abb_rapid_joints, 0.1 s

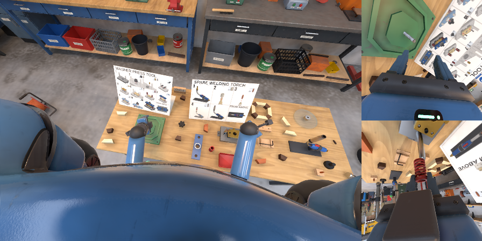R joints 9 -9 110 -27 -71 -136, 462 -376 171, 40 -50 -77, 78 62 0, 28. L joints 11 -24 116 0 -52 -80, 422 282 136, 63 12 -77, 71 31 63, 65. Torso joints 838. Base. Camera 92 10 923, 43 7 -90, 17 -99 0
T_ROB_R: MoveAbsJ [9.3,-9.3,110.3,-27.1,-71.5,-135.7], vmax, fine, tool0;
T_ROB_R: g_MoveTo 28.3;
T_ROB_L: MoveAbsJ [10.9,-24.0,115.7,-0.2,-51.8,-79.8], vmax, fine, tool0;
T_ROB_L: g_MoveTo 64.9;
Set_torso [838.4];
Set_base [0.0,0.0,0.0];

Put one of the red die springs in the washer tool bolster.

T_ROB_R: MoveAbsJ [9.4,-8.1,108.8,-26.6,-70.0,-136.8], vmax, fine, tool0;
T_ROB_R: g_MoveTo 0.1;
T_ROB_L: MoveAbsJ [10.9,-24.1,115.7,-0.2,-51.7,-79.8], vmax, fine, tool0;
Set_base [0.0,-0.1,0.0];
